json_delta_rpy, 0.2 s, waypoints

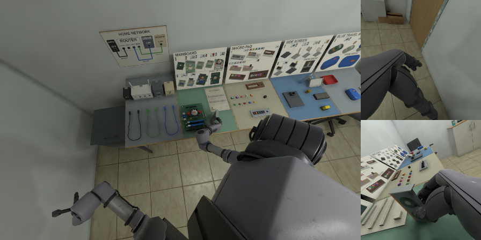R 178 -486 69, 40 -79 -47, -89 -45 0, 10, tips 15 32 124, 21 57 125, 5 57 125, -11 40 66, -27 37 59. L 501 404 216, 75 17 -65, 52 -75 41, 96, tips 15 12 123, 26 -105 124, 5 -106 125, -16 -106 122, -40 -102 103. Base. Camera 193 -45 925, 21 -29 -93, -81 -59 0

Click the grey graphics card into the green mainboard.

{"right": {"position": {"x": -0.1, "y": 0.1, "z": -0.1}, "grip": 0.00, "thumb": {"thumb_x": 6.0, "thumb_y": 41.0, "thumb_z": -21.0}, "index": {"index_x": -2.0, "index_y": -22.0, "index_z": -10.0}, "middle": {"middle_x": 0.0, "middle_y": -18.0, "middle_z": -10.0}, "ring": {"ring_x": 0.0, "ring_y": 0.0, "ring_z": -2.4}, "little": {"little_x": 0.1, "little_y": -0.3, "little_z": -2.6}}, "left": {"position": {"x": -0.1, "y": 0.0, "z": -0.2}}}
